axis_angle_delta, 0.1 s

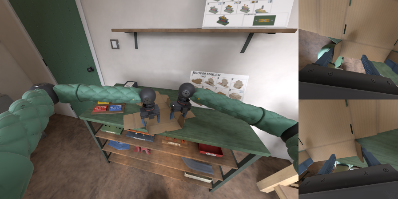R 640 -165 71, -3 10 -100, 27 -96 -10, 80. L 589 11 69, 3 -10 -99, 27 -96 10, 85. Base. Head 3 35. Camera 152 2 563, 81 4 -58, 5 -100 0

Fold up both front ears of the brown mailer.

right position: -0.4 1.1 0.4; rotation: 0.96 0.28 0.00 9.1; gripper: 7.0
left position: 0.3 -1.1 0.6; rotation: -0.96 -0.27 0.00 9.0; gripper: 7.0
base: 0.0 0.0 0.0
head: -0.2 0.0
